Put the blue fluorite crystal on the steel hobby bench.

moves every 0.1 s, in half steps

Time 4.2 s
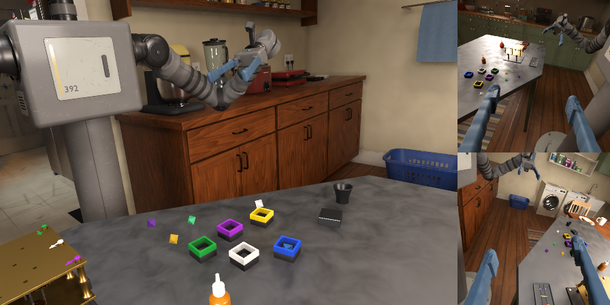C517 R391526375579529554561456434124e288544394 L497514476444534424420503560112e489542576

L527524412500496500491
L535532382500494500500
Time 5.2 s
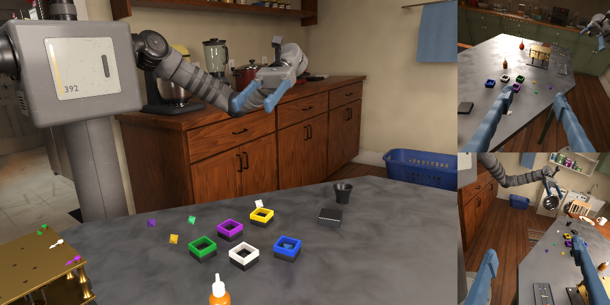C517 R391526375579529554561456434124e288544394 L512529425449535421416501554069e505544542

L536548360502490499491
L536550360
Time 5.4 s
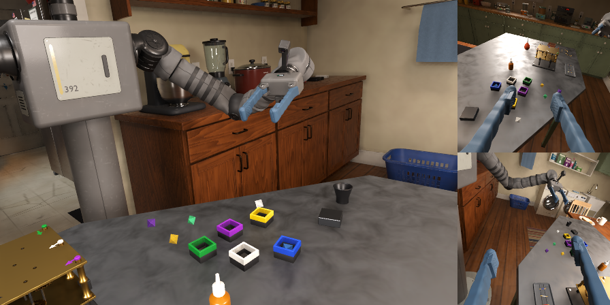C517 R391526375579529554561456434124e288544394 L515533414451535420415501553060e507545532

L534550360500492500492
L532552361500492500500
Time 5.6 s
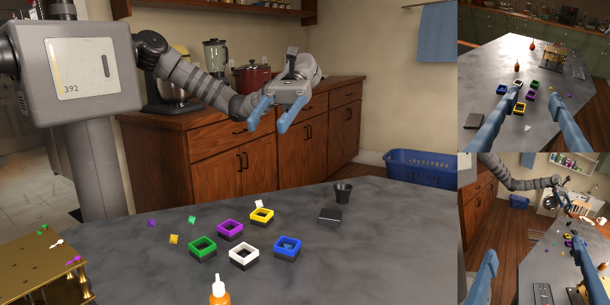C517 R391526375579529554561456434124e288544394 L518537403452535420414500552053e507545523

L530556362502490499500e490496379
L529560363e483492378
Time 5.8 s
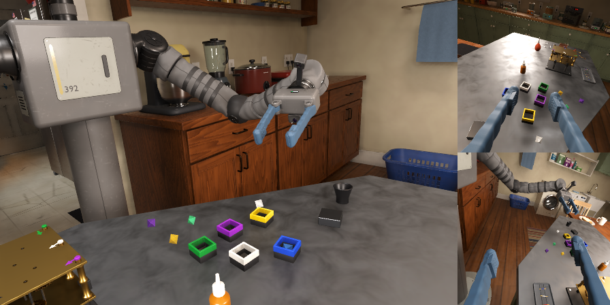C517 R391526375579529554561456434124e288544394 L520541392453535419413500550053e507544514

L524566363502490499500
L520572367
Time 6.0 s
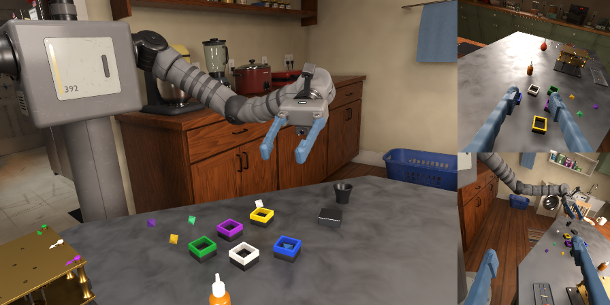C517 R391526375579529554561456434124e288544394 L522546382454535418413500549053e505543504

L510580371502490499500
L505578394
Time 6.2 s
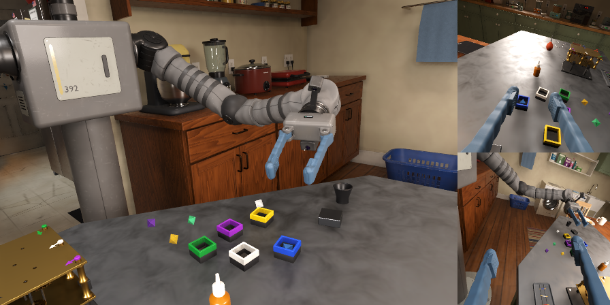C517 R391526375579529554561456434124e288544394 L523552372456535418412500547053e504541494

L497566422
L496546453
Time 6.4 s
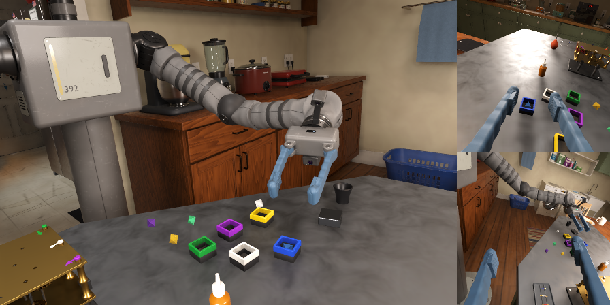C517 R391526375579529554561456434124e288544394 L523557365457535417411499546053e501539487

hold
hold
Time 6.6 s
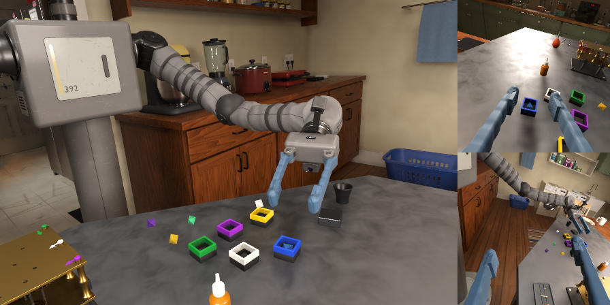C517 R391526375579529554561456434124e288544394 L523559364457536417411500546053e500539485

hold
hold
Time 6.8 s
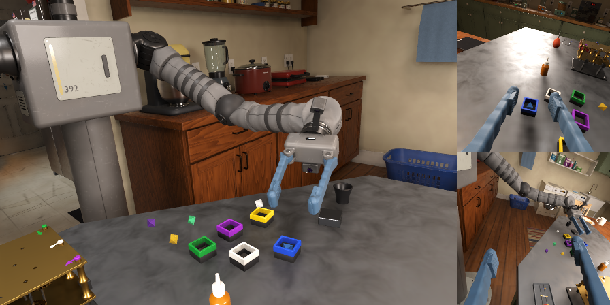C517 R391526375579529554561456434124e288544394 L523559364457536417411500546053e500539484

L500500500500498500500
hold
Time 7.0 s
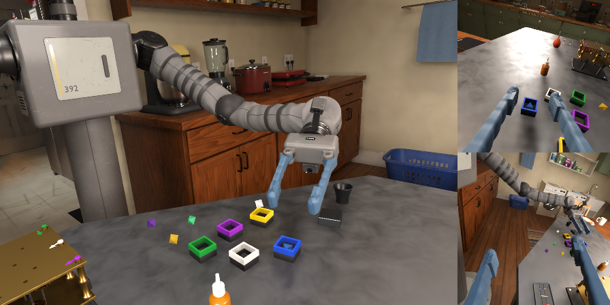C517 R391526375579529554561456434124e288544394 L523559364458536417411500545053e500539484

hold
hold
L498508492
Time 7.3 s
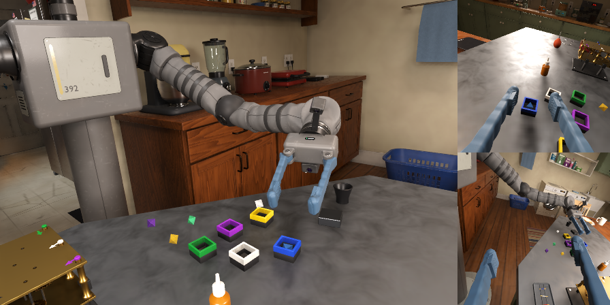C517 R391526375579529554561456434124e288544394 L523559364458536417411500545053e500540485

L496516486
L489530476
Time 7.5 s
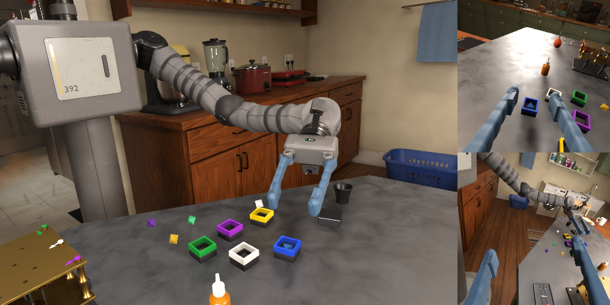C517 R391526375579529554561456434124e288544394 L522560363458536417411500545053e499539484

L486542469
L484550466
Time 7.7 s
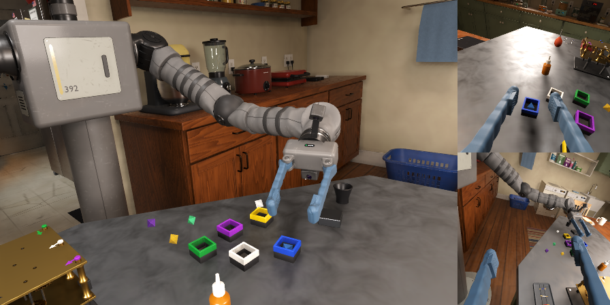C517 R391526375579529554561456434124e288544394 L522563361458536417411500545053e498539482

L484554466
L489548472
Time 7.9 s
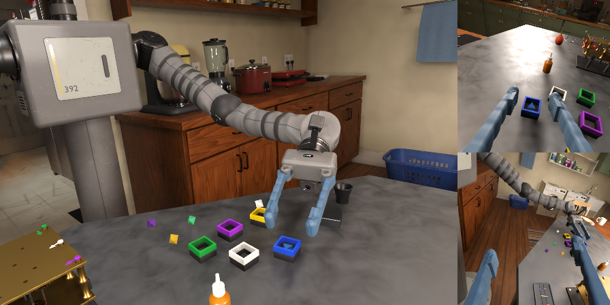C517 R391526375579529554561456434124e288544394 L520567358458535417411500545053e497538478

L490542478
L493532486
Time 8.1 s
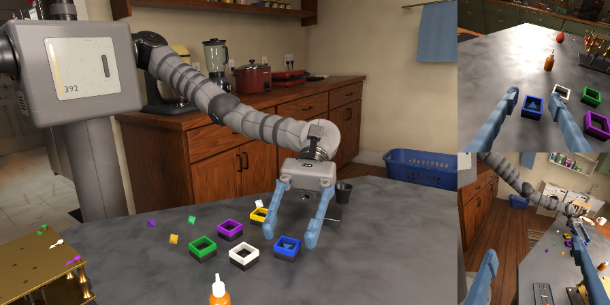C517 R391526375579529554561456434124e288544394 L519571356458535417411500545053e495537475

L496522491
hold
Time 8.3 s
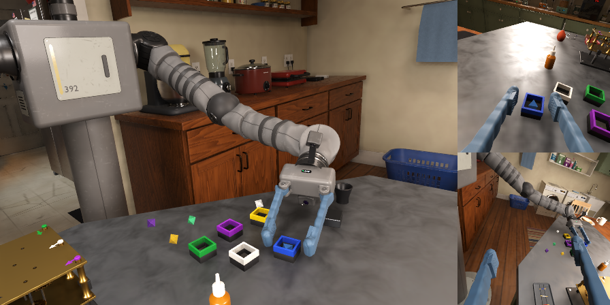C517 R391526375579529554561456434124e288544394 L519573355458535417411500545053e494536473

L501506497
hold
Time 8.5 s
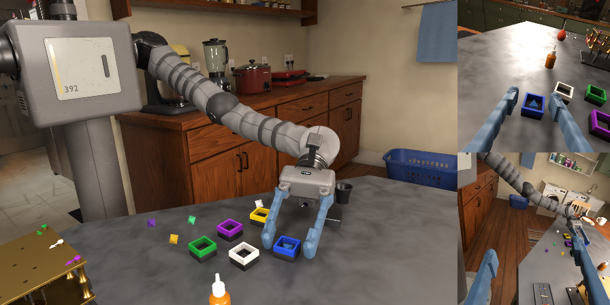C517 R391526375579529554561456434124e288544394 L519574355458536417411500545053e494536473

L500502500499498498471
hold
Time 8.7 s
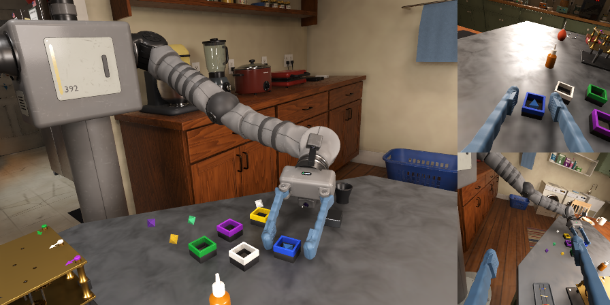C517 R391526375579529554561456434124e288544394 L519574355458536417411500545053e494536473

hold
L501498502500500500500
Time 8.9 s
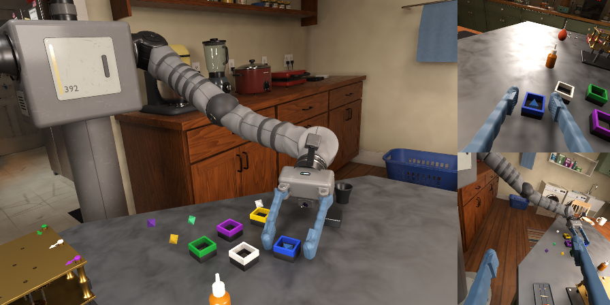C517 R391526375579529554561456434124e288544394 L519574355459536416410501544051e494537474

hold
hold
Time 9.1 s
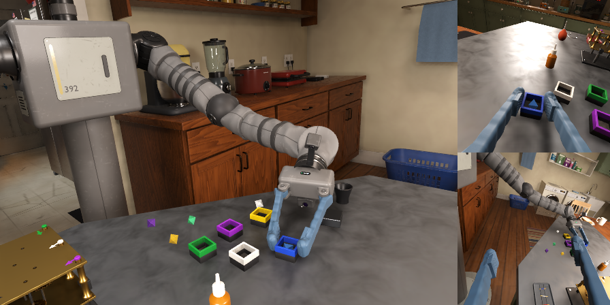C517 R391526375579529554561456434124e288544394 L519574355459536416410501544032e494537474

hold
L500490500
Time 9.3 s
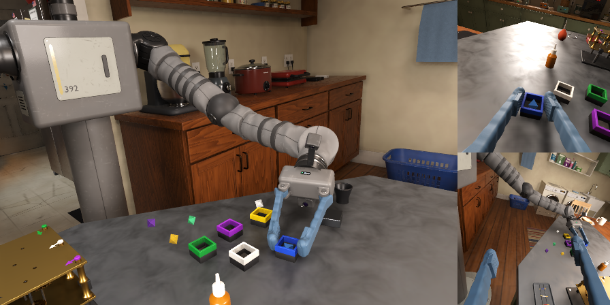C517 R391526375579529554561456434124e288544394 L519574355459536416410501544032e494537474

L500480500
L500468500
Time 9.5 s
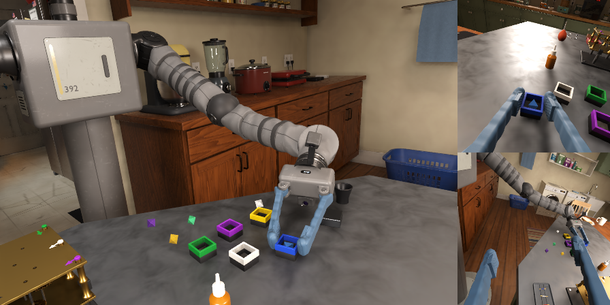C517 R391526375579529554561456434124e288544394 L519573355459536416410500544032e494537474

L499460498
L499460498
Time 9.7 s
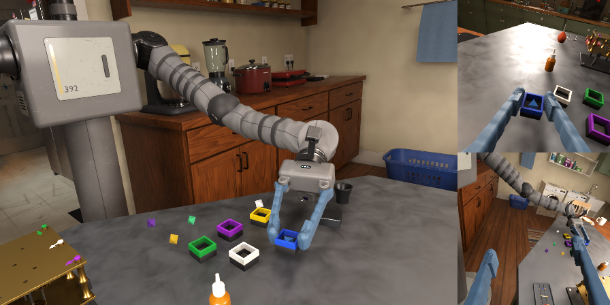C517 R391526375579529554561456434124e288544394 L519570355459536416410501544032e495537475

L500466500
hold
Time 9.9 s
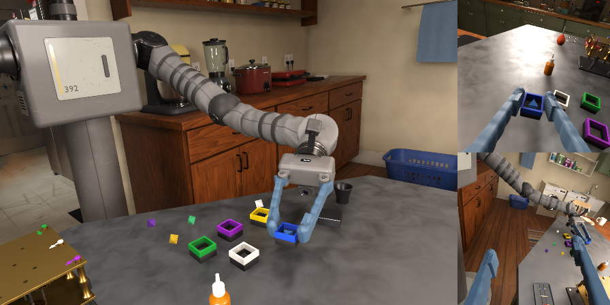C517 R391526375579529554561456434124e288544394 L519567355459536416410501544032e496537476

hold
hold
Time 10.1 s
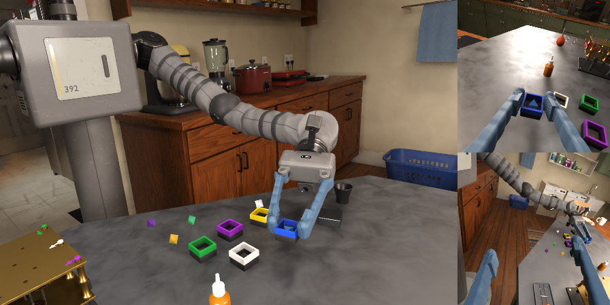C517 R391526375579529554561456434124e288544394 L519566355459536416410501544032e496537476

hold
L502498508508496512500
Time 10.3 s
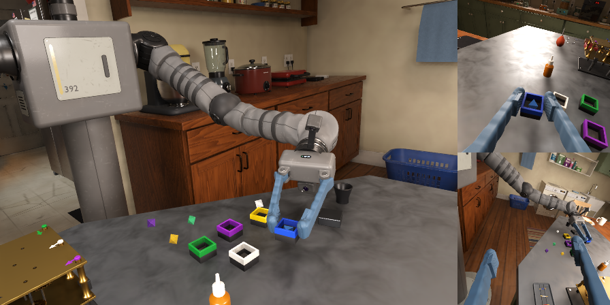C517 R391526375579529554561456434124e288544394 L519565355459536416410500544032e496537476

L504498518517488527500e501510513
L512496539535474556500e507522534
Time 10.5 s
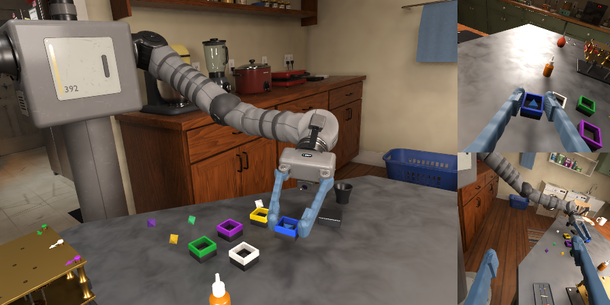C517 R391526375579529554561456434124e288544394 L519565356459536417410495542032e496537477

L516494559549462581500e512530550
L521492572560450600500
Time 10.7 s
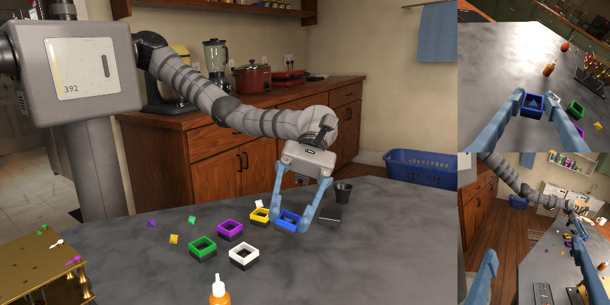C517 R391526375579529554561456434124e288544394 L521565361459539417410466528032e497540481

L521494578565446606500
L519496579567442610500
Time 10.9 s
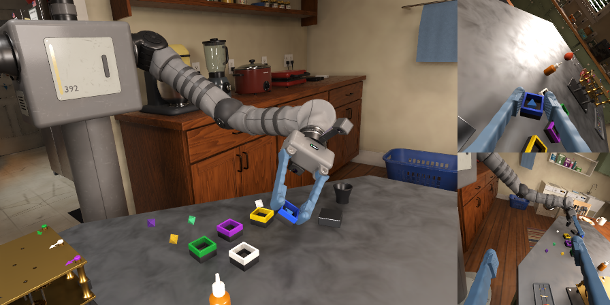C517 R391526375579529554561456434124e288544394 L522564367460542419422438506032e498542486

L520498581566440608500e512522558
L520506581566438608500
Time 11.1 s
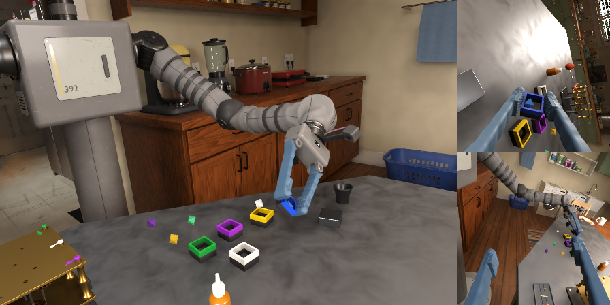C517 R391526375579529554561456434124e288544394 L524564374461545420445419481032e500544491

L519510579565436606500
L520522577567432606500
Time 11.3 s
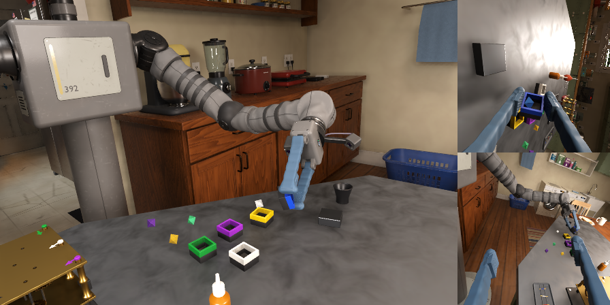C517 R391526375579529554561456434124e288544394 L526565380461548421475412459032e500546496

L520530570567430606500e496520539
L517536560563430605500
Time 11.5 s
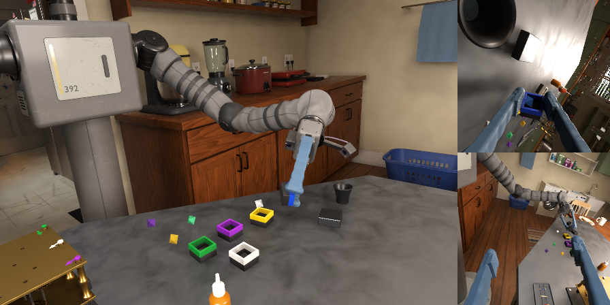C517 R391526375579529554561456434124e288544394 L527568386462551423510419442032e500548500

L512538550558430605500
L508530536554432601500
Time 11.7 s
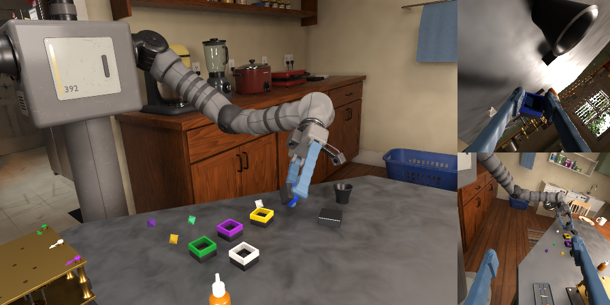C517 R391526375579529554561456434124e288544394 L528571390462552424543437435032e499550501

L505524524550436593500
L503516512543444582500
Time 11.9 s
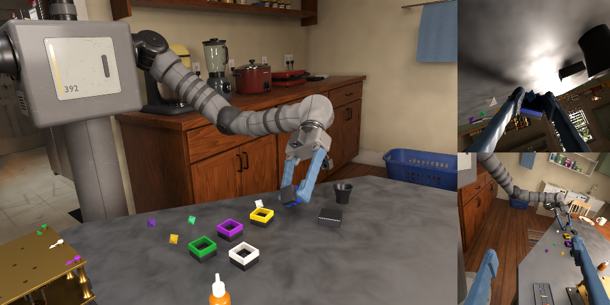C517 R391526375579529554561456434124e288544394 L529572391462553424563454437032e498551502

L500514504534454568500e483512488
L500510500525466548500
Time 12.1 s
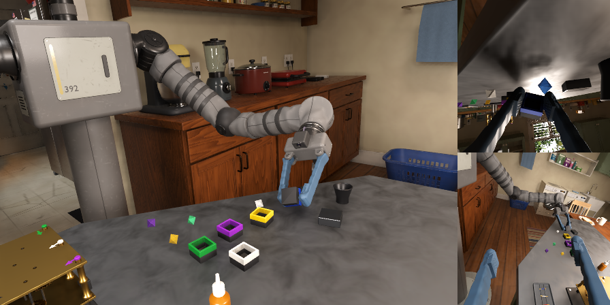C517 R391526375579529554561456434124e288544394 L529573392462553424581479445032e497552502

L500506500517478532500
L500504500510488517500
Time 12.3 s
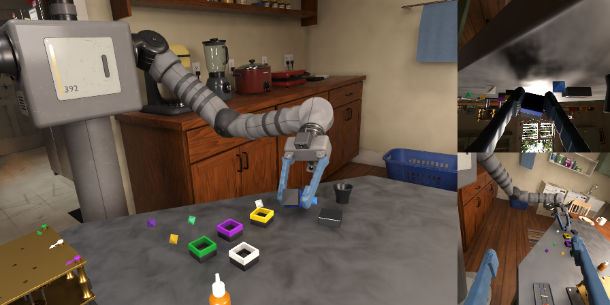C517 R391526375579529554561456434124e288544394 L529574392462553424585489449032e496553501

hold
hold
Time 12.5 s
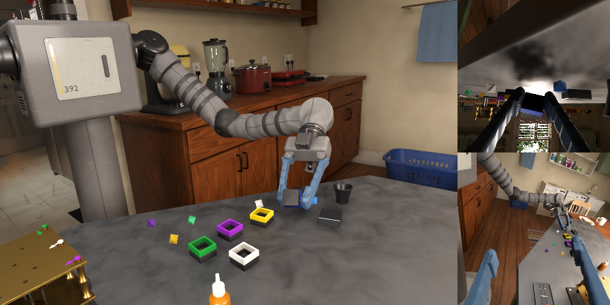C517 R391526375579529554561456434124e288544394 L529574392462553424586492450032e496553500

hold
hold
L500488500497502495500
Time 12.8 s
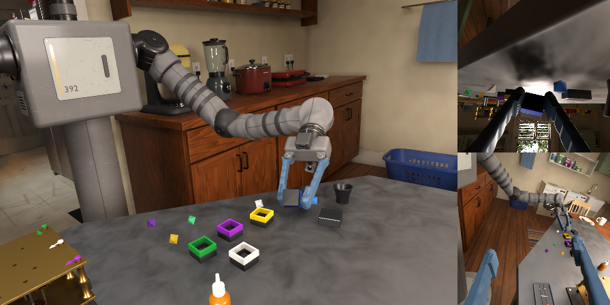C517 R391526375579529554561456434124e288544394 L529574392462553424586492450032e496553500

L500476500495504489500
L500462496491512480500
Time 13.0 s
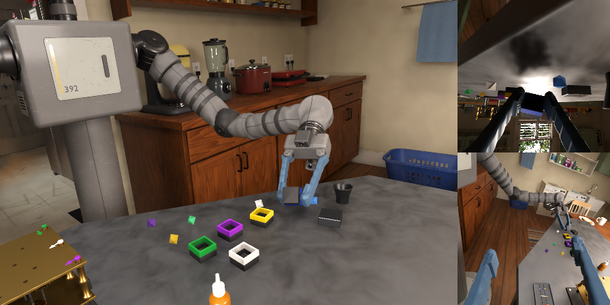C517 R391526375579529554561456434124e288544394 L529572392463553424585488449032e496553501

L498454490484520470500
L495456480470538446500
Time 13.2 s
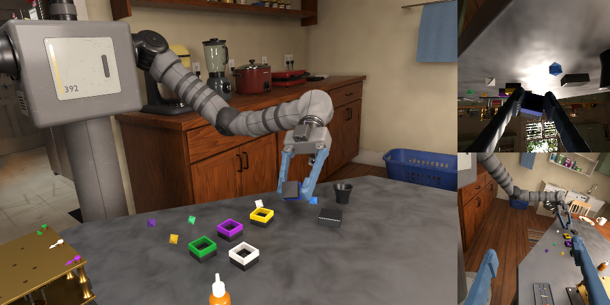C517 R391526375579529554561456434124e288544394 L529568391463553424581479445032e497552501

L492462468458556420500
L488476455448568403500e513476481
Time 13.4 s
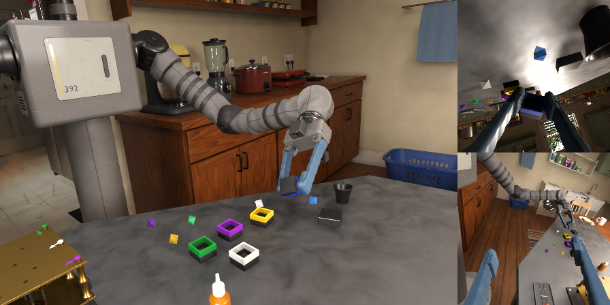C517 R391526375579529554561456434124e288544394 L528565389462553424564455438032e499550501

L484486443444574394500e508476470
L481496436440574391500e503480463
